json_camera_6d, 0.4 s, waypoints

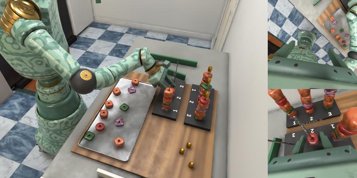R 175 2 935, 67 67 32, -34 66 -67, 48. L -156 -406 862, 0 72 69, 17 68 -71, 110. Base. Camera 1539, 0 -72 -69
{"right": {"position": [0.175, 0.002, 0.935], "rotation": [0.665, -0.337, -0.667, -0.340, 0.658, -0.672], "gripper": 0.048}, "left": {"position": [-0.156, -0.406, 0.862], "rotation": [0.985, -0.118, 0.127, 0.173, 0.679, -0.713], "gripper": 0.110}, "base": [0.000, 0.000, 0.000]}

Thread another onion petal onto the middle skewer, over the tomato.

{"right": {"position": [0.165, -0.003, 0.931], "rotation": [0.665, -0.336, -0.667, -0.340, 0.659, -0.671], "gripper": 0.048}, "left": {"position": [-0.156, -0.406, 0.862], "rotation": [0.985, -0.118, 0.127, 0.173, 0.679, -0.713], "gripper": 0.110}, "base": [0.000, 0.000, 0.000]}
